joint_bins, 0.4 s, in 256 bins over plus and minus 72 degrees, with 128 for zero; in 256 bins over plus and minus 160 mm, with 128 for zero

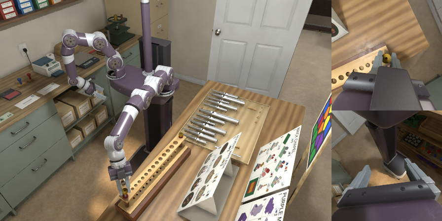R joints 40 27 37 114 0 50 0, 147 -261 150, -56 48 -68, 65 76 0, 94. L joints 9 80 -10 36 158 -54 -130, 708 358 192, 29 35 -89, 76 -65 0, 25. Torso joints 826. Base. Camera 1147 818 1147, -67 -38 -63, -49 87 0

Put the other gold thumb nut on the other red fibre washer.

128 128 128 128 128 128 128 255 128 130 129 128 127 131 130 38 128 128 128 128
